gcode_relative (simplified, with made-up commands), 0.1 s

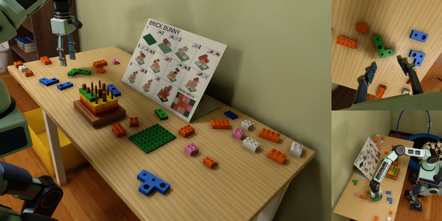R 440 459 72, -1 0 -100, -79 -62 0, 73. Base. Camera -13 -661 539, 60 60 -53, 74 -67 7

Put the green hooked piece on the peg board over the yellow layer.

G91 G1 X-0.2 Y0.4 Z-7.4
